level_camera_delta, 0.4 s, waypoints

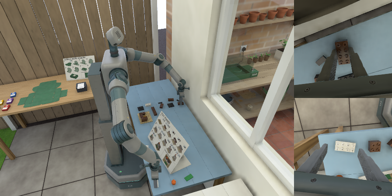R -25 1301 728, 0 100 0, 0 0 100, 82. L 285 1337 1643, 0 100 0, 4 0 -100, 30. Base. Camera 1358, -4 60 80, 100 7 0

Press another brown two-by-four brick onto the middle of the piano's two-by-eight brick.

R501500500 L481480492500507500470 B500500500
